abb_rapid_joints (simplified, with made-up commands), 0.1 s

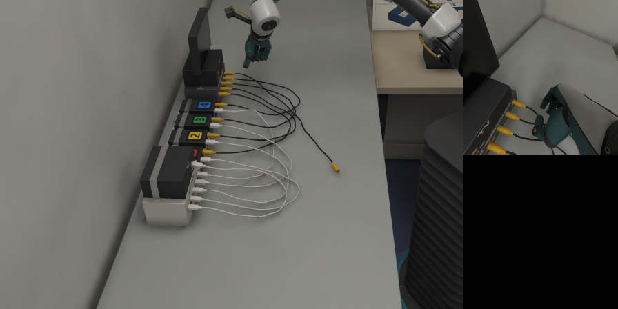R joints -15 123 73 -82 69 -55, 483 -605 922, 38 1 -92, -52 -82 -22, 6, tips 18 32 106, 18 62 108, 6 43 74, -10 40 66, -22 39 59. Torso joints 193. Base. Camera 1083 852 1815, -27 -74 -62, -91 40 -8
MoveAbsJ [-15.3,122.6,72.5,-82.4,69.2,-54.7], v10, fine, tool0;
g_MoveTo 6.0;
Set_thumb [17.5,31.8,106.1];
Set_index [17.9,62.4,107.8];
Set_middle [6.4,43.3,74.0];
Set_ring [-10.1,40.1,66.1];
Set_little [-21.5,39.4,59.3];
Set_torso [192.8];
Set_base [0.0,0.0,0.0];

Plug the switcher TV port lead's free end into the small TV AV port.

MoveAbsJ [-15.4,122.8,72.5,-82.3,69.2,-54.7], v200, fine, tool0;
Set_thumb [17.3,31.3,106.3];
Set_index [17.9,62.1,107.7];
Set_middle [6.3,43.4,73.8];
Set_ring [-10.1,40.1,65.7];
Set_little [-21.3,38.9,59.3];
Set_base [-0.1,0.0,3.5];
